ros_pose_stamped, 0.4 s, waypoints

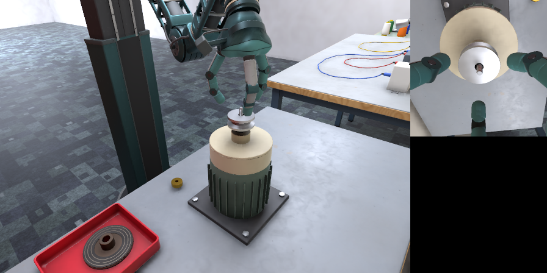R 551 -240 1012, 0 0 -100, -68 73 0, 71, tips 0 -44 153, 38 22 152, -38 22 152. Base. Camera 774 -670 1224, -51 68 -53, 82 57 -5
pose: {position: {x: 0.5510, y: -0.2402, z: 1.0120}, orientation: {x: 0.366, y: -0.931, z: 0.001, w: 0.000}}
gripper: {position: 0.0709}
thumb: {thumb_x: 0.0000, thumb_y: -0.0436, thumb_z: 0.1525}
index: {index_x: 0.0378, index_y: 0.0218, index_z: 0.1525}
middle: {middle_x: -0.0382, middle_y: 0.0220, middle_z: 0.1524}
base: {forward: 0.0000, left: 0.0000, turn_left: 0.000}

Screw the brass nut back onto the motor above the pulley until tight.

pose: {position: {x: 0.4970, y: -0.2529, z: 1.0216}, orientation: {x: 0.330, y: -0.944, z: 0.000, w: 0.000}}
gripper: {position: 0.0716}
thumb: {thumb_x: 0.0000, thumb_y: -0.0441, thumb_z: 0.1525}
index: {index_x: 0.0388, index_y: 0.0223, index_z: 0.1525}
middle: {middle_x: -0.0384, middle_y: 0.0223, middle_z: 0.1525}
base: {forward: -0.0001, left: 0.0000, turn_left: 0.000}
